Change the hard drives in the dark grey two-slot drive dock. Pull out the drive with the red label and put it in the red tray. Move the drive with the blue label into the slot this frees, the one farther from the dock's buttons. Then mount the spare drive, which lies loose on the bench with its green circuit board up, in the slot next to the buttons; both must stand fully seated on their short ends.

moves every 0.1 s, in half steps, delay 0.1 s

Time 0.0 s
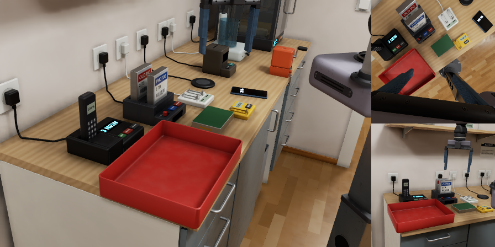C527 R530574504499600500594501535128e603480502

hold
R490504508502496502500
R473512523507488507500
R455520540512480511500
R443526552514476513500
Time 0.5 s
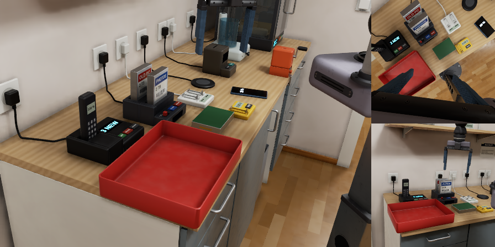C527 R525577509495600504590503543128e601481502

R436528557515472515500
R432528558517470516500
R432526556517470518500
R432526556517472518500
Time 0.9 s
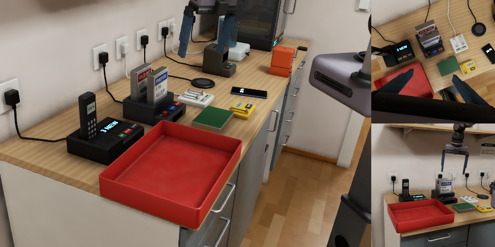C527 R511583521482597513579506562128e594485505

R433526558517472518500
R433528558517472516500
R432526554517470516500
R432526554517470518500
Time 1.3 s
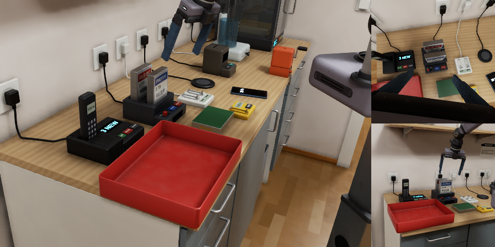C527 R496589533467593519562506578128e588490508

R433524552517472518500
R435526552517474518500
R442522546515476515500
R459516535512482511500
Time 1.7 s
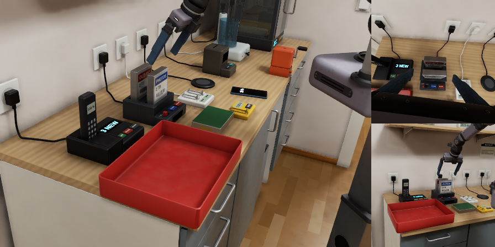C527 R483594544453585522545502589128e582497513

R476508520509490508500
R490504508
hold
hold
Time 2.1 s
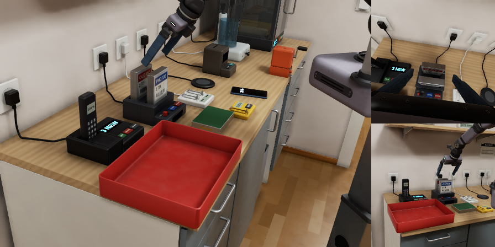C527 R479595547449583523541500591128e581499514

R498504500
R489524504
R478548510
R466568518
R457572520
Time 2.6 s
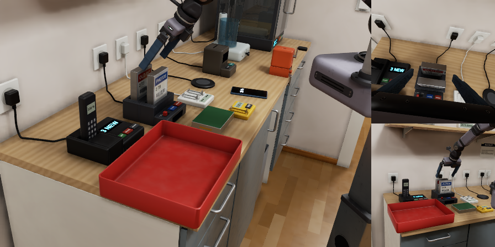C527 R476602548449583523541500591128e575507516

R464560517
R475540511
R489520506
hold
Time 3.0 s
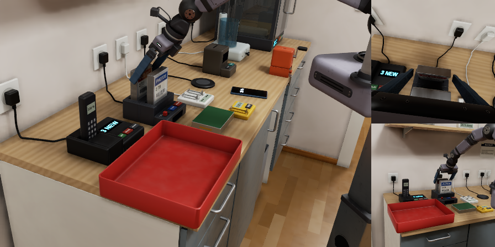C527 R469614551449583523541500591128e570517518

hold
R500500500500500500460
hold
hold
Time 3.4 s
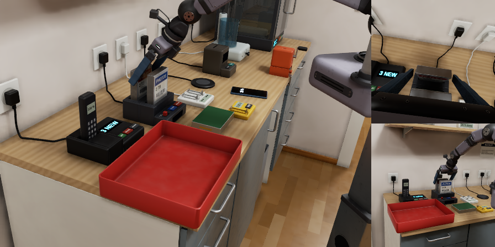C527 R469614551449583523541500591103e570517518

hold
R500498500
R500482500
R500466500
R500450500
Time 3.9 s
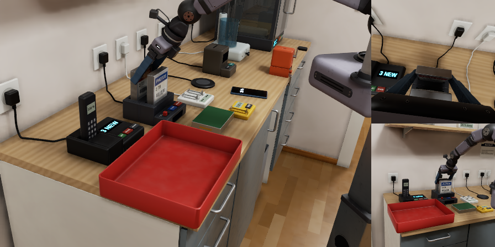C527 R469614551450583523541500591102e570516518

R500440500
R498454500
R498468500
hold
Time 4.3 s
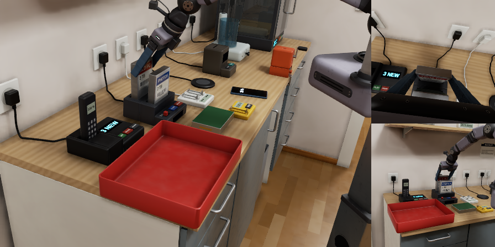C527 R469607551450584523541500591102e572513518

R502484498
hold
R502486498
R502466498
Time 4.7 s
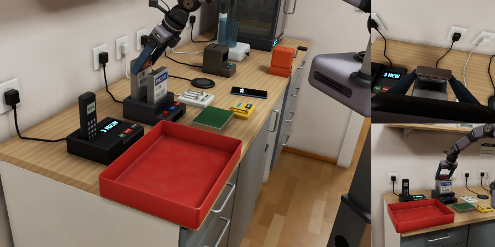C527 R469606551450583523541500591102e572513518

R501444496500500502500
R493434484495504505500
R481442470488506508500
R478470447478510508500
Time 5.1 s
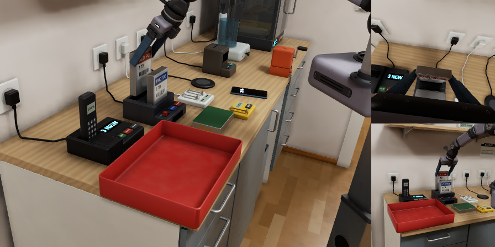C527 R467595549448583521543503590102e574509516

R469488431470514508500
R475496422468516506500
R487496422467516502500
R499496422465516499500
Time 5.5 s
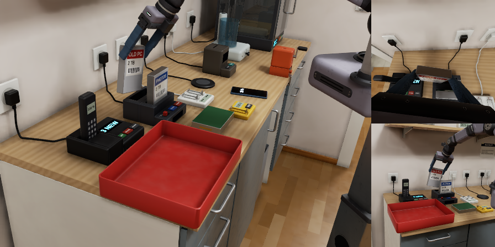C527 R462593534447584509551524582102e572511513

R510500427466518497500
R520506431467516493500
R526508430467516491500
R530510432467516490500
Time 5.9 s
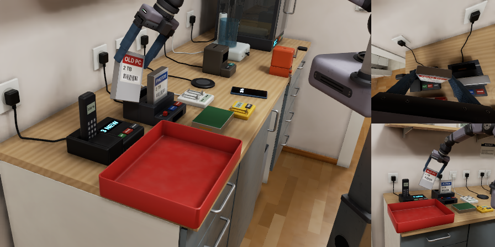C527 R464594519450586493562541567102e572510511

R533514435465516489500
R535518436466516487500
R535522438468516488500
R535524436468514486500
